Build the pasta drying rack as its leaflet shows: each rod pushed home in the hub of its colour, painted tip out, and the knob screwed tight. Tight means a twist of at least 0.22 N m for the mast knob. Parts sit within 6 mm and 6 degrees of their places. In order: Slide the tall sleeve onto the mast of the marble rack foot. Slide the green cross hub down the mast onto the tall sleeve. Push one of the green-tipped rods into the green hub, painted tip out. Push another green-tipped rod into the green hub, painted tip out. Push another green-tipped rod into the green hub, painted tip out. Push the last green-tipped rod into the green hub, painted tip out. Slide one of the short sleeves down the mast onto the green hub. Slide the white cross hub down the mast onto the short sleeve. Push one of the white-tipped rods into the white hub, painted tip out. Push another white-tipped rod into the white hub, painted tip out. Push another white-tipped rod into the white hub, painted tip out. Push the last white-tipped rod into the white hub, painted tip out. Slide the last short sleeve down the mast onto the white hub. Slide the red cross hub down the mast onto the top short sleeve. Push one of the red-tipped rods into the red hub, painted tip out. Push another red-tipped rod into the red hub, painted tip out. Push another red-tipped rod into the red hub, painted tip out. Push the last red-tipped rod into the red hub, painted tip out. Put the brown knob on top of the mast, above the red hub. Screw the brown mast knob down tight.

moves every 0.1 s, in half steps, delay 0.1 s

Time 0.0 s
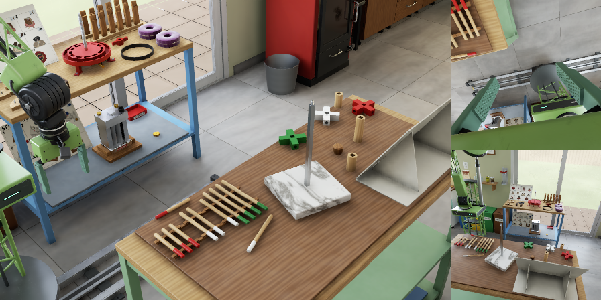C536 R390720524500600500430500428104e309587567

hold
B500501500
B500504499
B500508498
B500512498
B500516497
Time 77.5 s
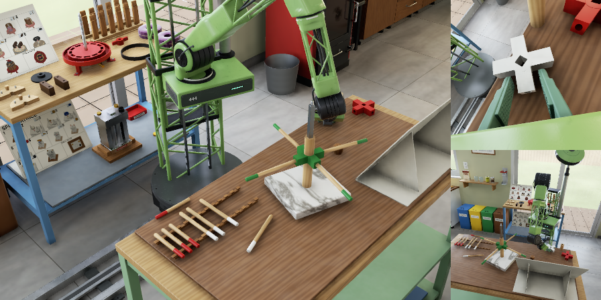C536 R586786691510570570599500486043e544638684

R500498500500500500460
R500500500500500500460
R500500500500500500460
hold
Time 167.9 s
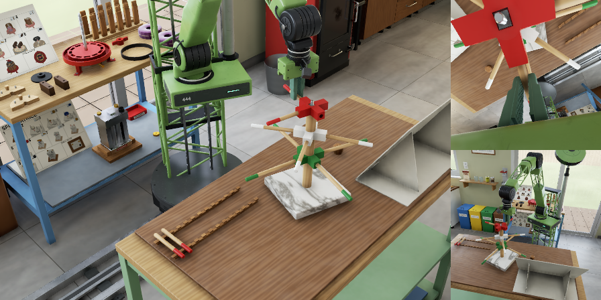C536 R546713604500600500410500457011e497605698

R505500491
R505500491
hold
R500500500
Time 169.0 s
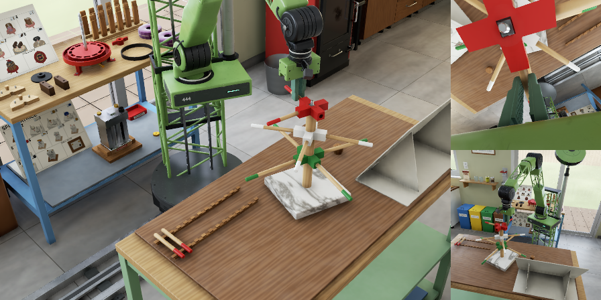C536 R547713603500600500410500457012e497606698

hold
hold
R500498500
R502484501
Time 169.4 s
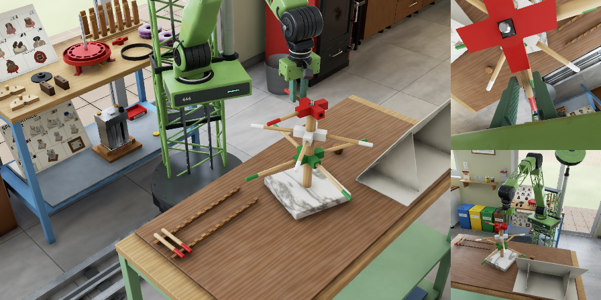C536 R547713603500600500410500456022e497606698

R494468498
R464460494500498500500
R429470485500494500500
R411502462500490500500
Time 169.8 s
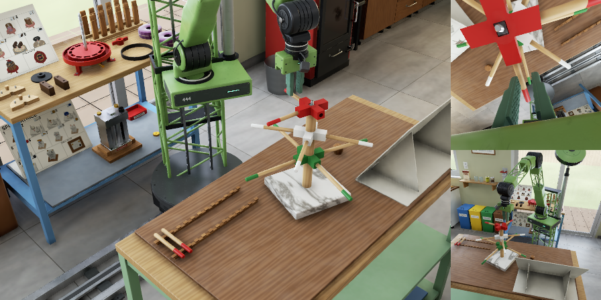C536 R542707602500600500411500455021e495604699

R409534438500490500500
R411554424500490500500
R412554422500490500500
R416558422500490500500
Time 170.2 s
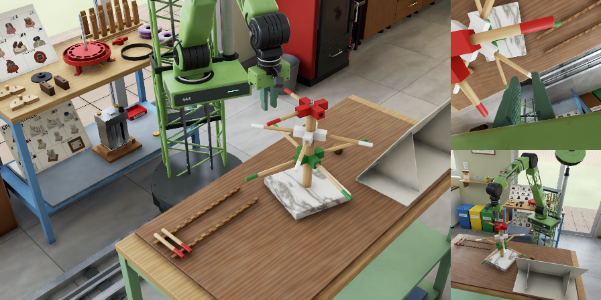C536 R520715586500600500415500447021e485609688

R417562420500490500497
R418562422500492500500
R418562424499492502500
R420564425499492502500
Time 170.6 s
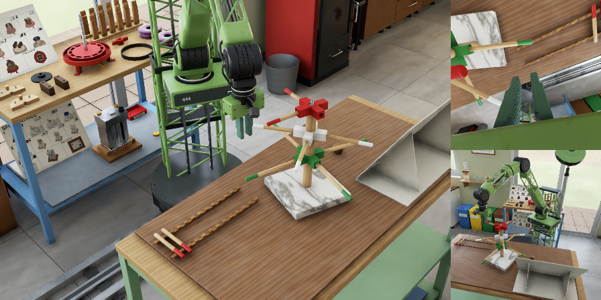C536 R504727571501600501418501443018e480616676

R419564427498492499500
R416568428498492499500
R416568430497492501500
R417570432499492502500
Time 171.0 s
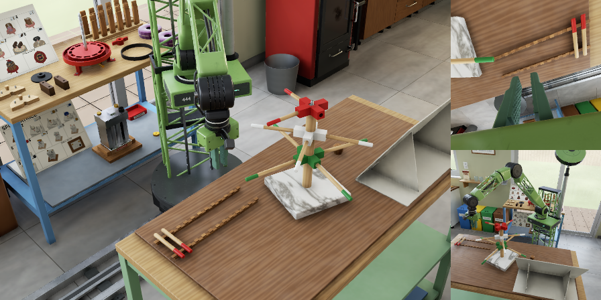C536 R483743554500600500422500437018e470631657

R416570434500492500500
R416572434500494500500
R417574439498494499500
R418576441498494499500
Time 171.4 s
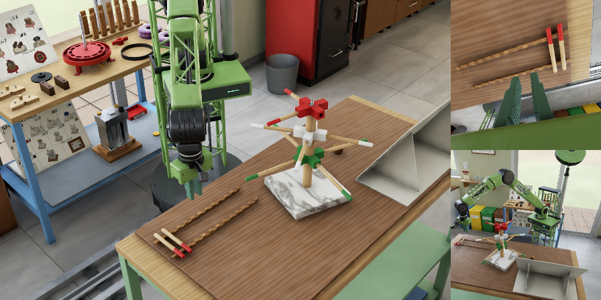C536 R468757541501600501425501433018e463642646

R419576446499494502500
R433570455499494502500
R448558466
R468540481498498499500
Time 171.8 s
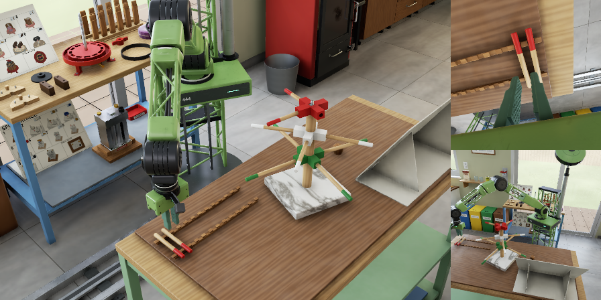C536 R452772530500600501429501430018e453657635

R484528491
R495512496
R499504497
hold
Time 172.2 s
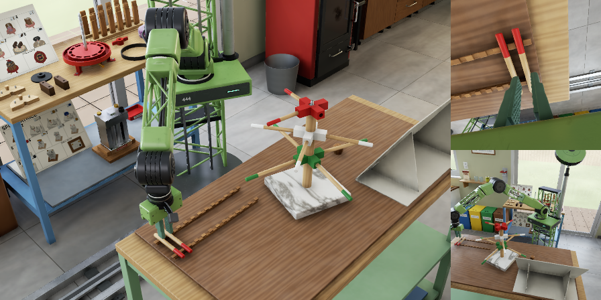C536 R448778528501600500429501430018e451663631

hold
R500514500
R500530500
R501542498
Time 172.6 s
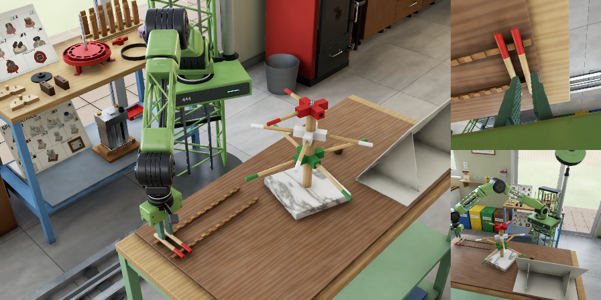C536 R448781528501600500429501430018e451664631

R503542499
R502534501
R500524500
R500512500
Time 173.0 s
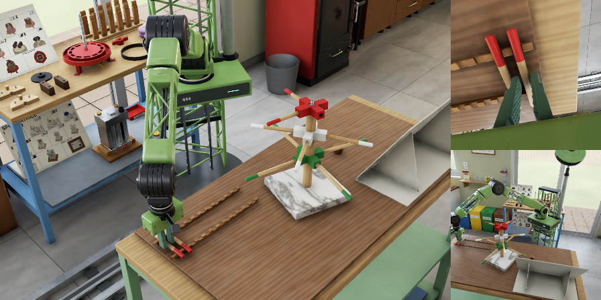C536 R448787528501600500429501430018e451667629

hold
hold
R500500500500500500482
hold
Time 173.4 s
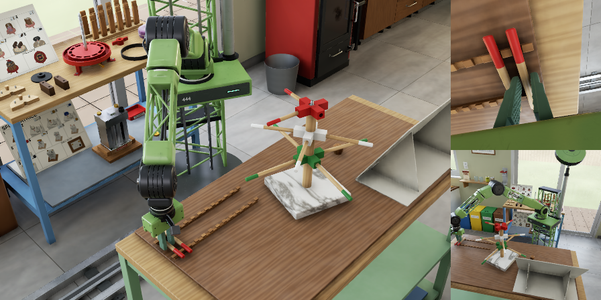C536 R448788528501600500429501430018e451668628

hold
hold
hold
hold
R500484500
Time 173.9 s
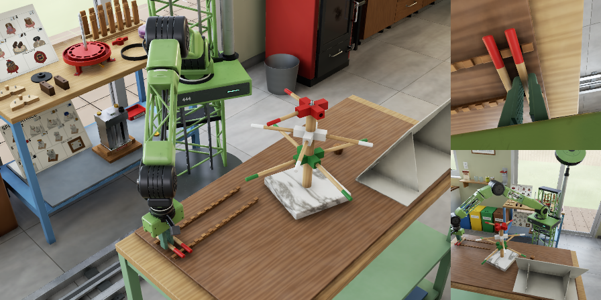C536 R448789528501600500429501430011e451668628

R504466499
R533448496500502500500
R565440494500506500500
R590432494499508502500
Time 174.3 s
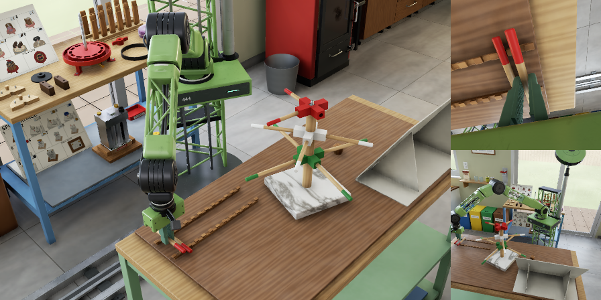C536 R451782528501600500428501430011e452665630

R601430495500508500500
R608436498500508500500
R607436502500508500500
R609434507500506500500
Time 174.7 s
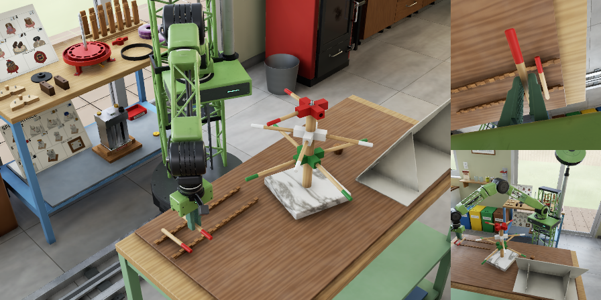C536 R475766527500600500424500435011e468659634

R608436511501508498500
R609440515501508498500
R608436519500508500500
R606438523500508500500
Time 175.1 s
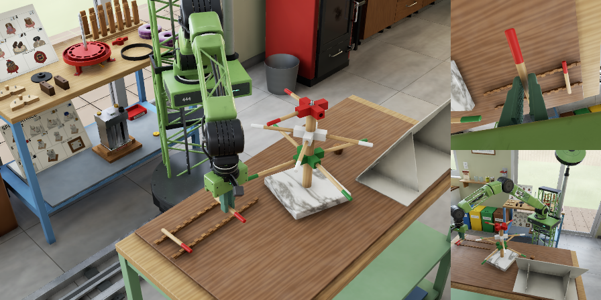C536 R499752530500600500420500440011e481654639

R606438525500508500500
R606440529501508498500
R607440533501508498500
R603438538500508500500
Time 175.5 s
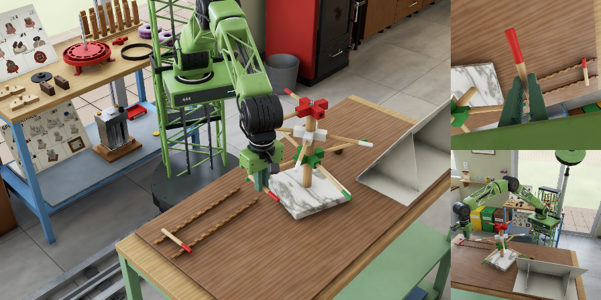C536 R522738535501600500417500445011e493650645

R602440542500508500500
R601442546500508500500
R599442550500508500500
R598444554502508501500
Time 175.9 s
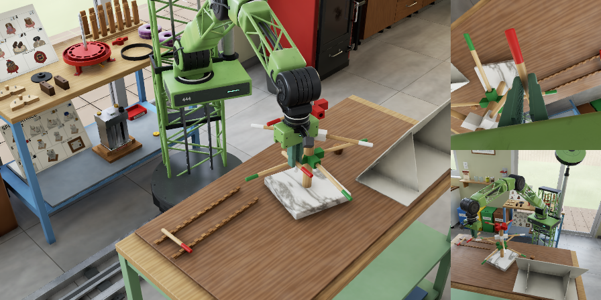C536 R544725545500600499413500450011e505645653

R591448556503508499500
R577456553501508498500
R560464549
R538480538500504500500
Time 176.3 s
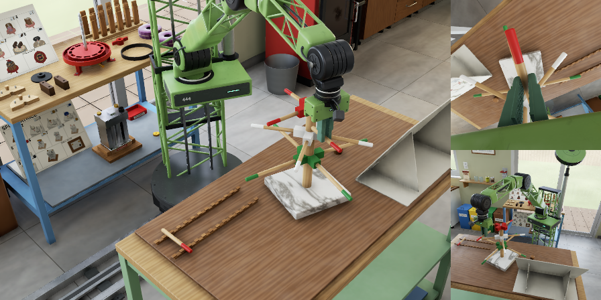C536 R563714556501600500411500455011e513640661

R519494525
R506500513
hold
hold
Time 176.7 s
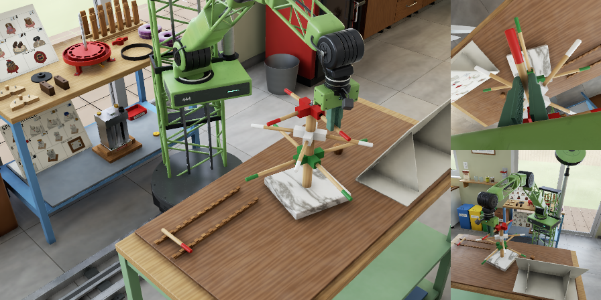C536 R567713561500600500410500456011e514638664

hold
R500498500
R499498502
R498496506
R497498508
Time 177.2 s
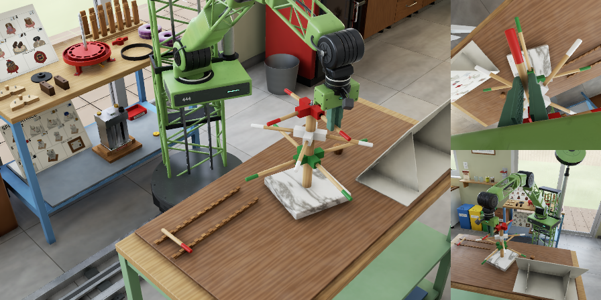C536 R567713561500600500410500456011e514638664

R497500509
R497500509
R495500509
R495500509
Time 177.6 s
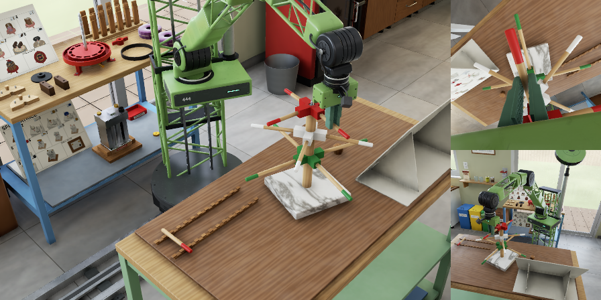C536 R566712563500600500410500456011e513636665

R495502509
R496500511
R497502509
R495500509
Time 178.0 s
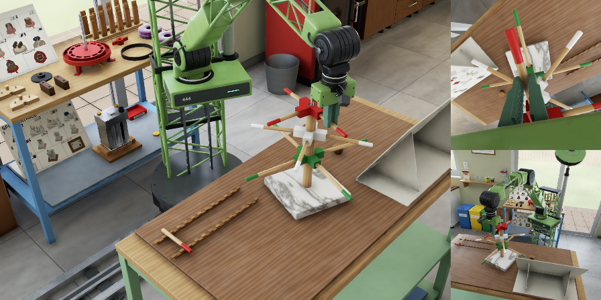C536 R565713566500600500410500456011e512633668

R495502509
R495502509
R497502509
R495500509
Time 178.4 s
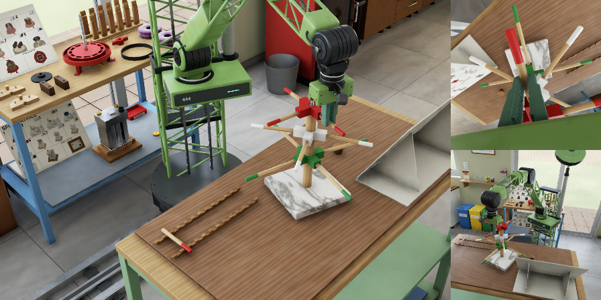C536 R564713567500600500410500456011e511631669

R494498511
R495500509
R497500509
R498500506
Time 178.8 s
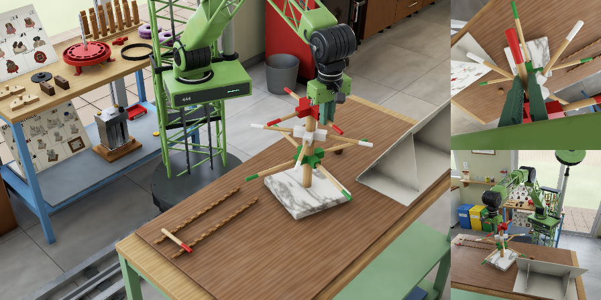C536 R563713569500600500410500456011e510629671

R500500500
hold
hold
hold
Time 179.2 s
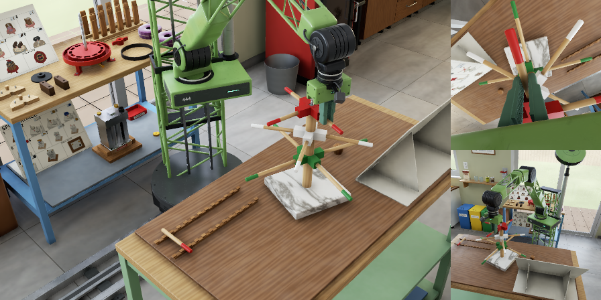C536 R563713569500600500410500456011e510630671

hold
hold
R499500502500500500514
R499500502500500500510
hold
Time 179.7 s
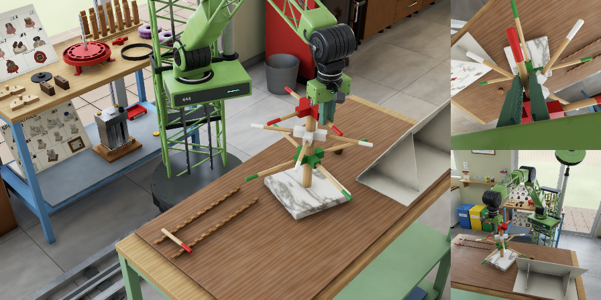C536 R563713570500600500410500456021e510630671

hold
hold
R500488500
R501474498
R481472481500498500500
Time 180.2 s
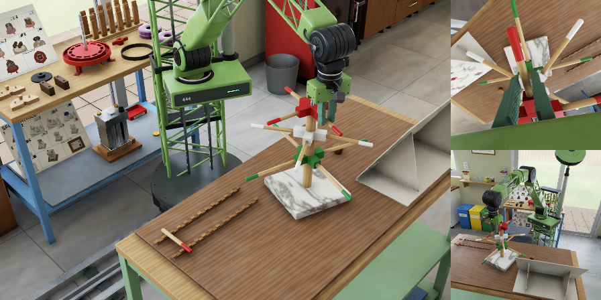C536 R563712570500600500410500456021e510629671

R454480455500494500500
R424500437500492500500
R408518434500492500500
R401534438500490500500
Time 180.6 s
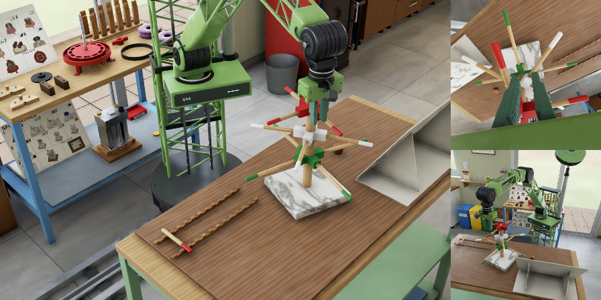C536 R554708562500600500412500453021e506632666

R401544442500490500500
R399546448500492500500
R398550451500492500500
R399556456499492502500
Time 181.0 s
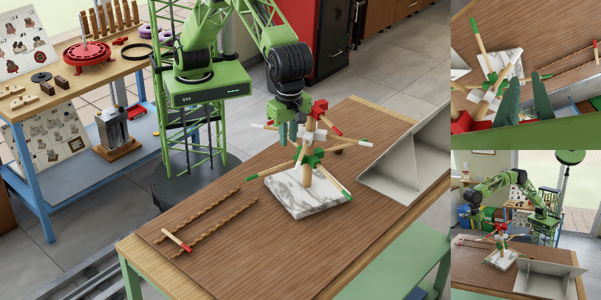C536 R529718548501600500415501447021e493638655

R399558460499492502497
R400558465500492500500
R399562467500492500500
R400566471499492502500
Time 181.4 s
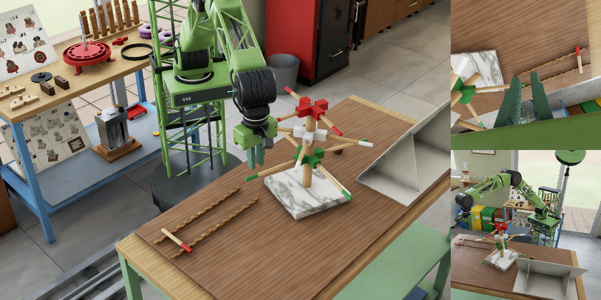C536 R507731539501600501419501441018e482643648

R401566475499492502500
R401570480500492500500
R403574482500492500500
R403572487498492499500
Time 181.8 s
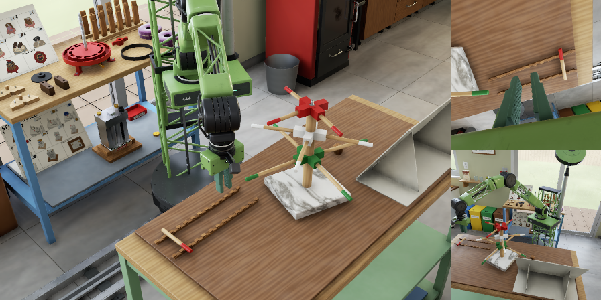C536 R485746534500600501423501436018e470648642

R406574492500492500500
R406578496500492500500
R411582500499494502500
R423572502499494502500
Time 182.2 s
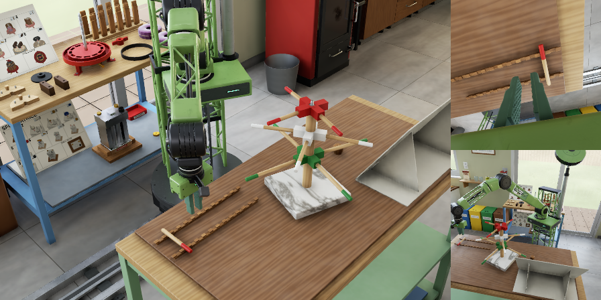C536 R465763533500600501427501432018e459654637

R442566504
R461550504500498500500
R480530504
R493516502
